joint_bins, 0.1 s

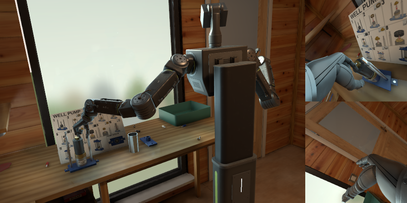R joints -12 25 58 131 77 -56 77, 399 -434 471, 75 65 12, 66 -74 -16, 81, tips 13 -10 103, 18 89 104, 3 90 105, -11 90 102, -24 88 86. L joints -49 47 57 89 48 -55 27, 218 718 181, 0 0 -100, -53 -85 0, 18, tips 12 -17 104, 13 -58 104, 5 -36 62, -8 -34 55, -17 -33 50. Torso joints 904. Base. Camera -1014 731 656, 91 -31 -26, -34 -94 -8

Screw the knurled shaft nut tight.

128 128 128 128 128 128 128 255 128 128 128 128 128 128 128 128 128 128 128 128 128 128 128 130 131 127 123 130 129 126 68 128 128 128 128 127 128 128 128 128 128 128 128 128 128 128 128 128 128 128
